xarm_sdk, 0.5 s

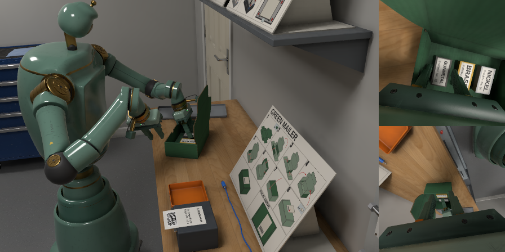R 416 -213 158, 25 45 -86, -97 17 -20, 33. L 521 57 30, 33 -6 -94, -18 -98 0, 47. Base. Camera 641 -1318 735, -8 89 -44, 100 7 -5
right.set_servo_cartesian([415.5, -213.1, 158.1, -166.8, 28.4, -93.4])
right.set_gripper_position(254)
left.set_servo_cartesian([520.6, 56.6, 29.6, -180.0, -19.7, -10.5])
left.set_gripper_position(362)
base.move(0.0, 0.0, 0.0)

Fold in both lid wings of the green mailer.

right.set_servo_cartesian([415.6, -213.2, 158.0, -166.8, 28.4, -93.4])
left.set_servo_cartesian([518.9, 57.8, 41.5, -180.0, -19.7, -10.4])
base.move(0.0, 0.1, 0.0)
